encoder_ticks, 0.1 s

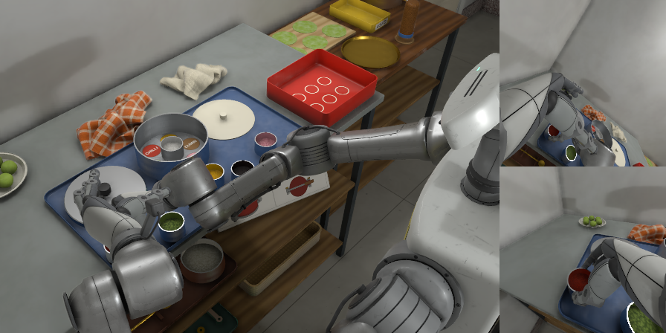R joints 66 3 -61 86 22 -75 104, 653 263 53, 6 54 -84, 99 -10 0, 32, tips 13 17 134, 17 83 135, 7 47 76, -11 44 68. L joints 24 53 29 121 -103 76 -99, 536 295 325, 39 -87 -30, -91 -41 2, 104, tips 9 10 133, 25 -112 135, 6 -113 135, -11 -113 131. Torso joints 580. Base. Camera 27 688 966, 41 -59 -70, -82 -57 1
2802,2087,1354,3029,2298,1192,3233,32,13,17,134,17,83,135,7,47,76,-11,44,68,2324,2649,2381,3429,873,2914,922,104,9,10,133,25,-112,135,6,-113,135,-11,-113,131,580,0,0,2048

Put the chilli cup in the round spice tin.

2831,2077,1378,3040,2294,1115,3273,18,15,45,128,20,55,128,7,47,73,-11,44,66,2324,2650,2381,3429,873,2915,922,104,9,10,133,25,-112,135,6,-113,135,-11,-113,131,579,0,0,2048
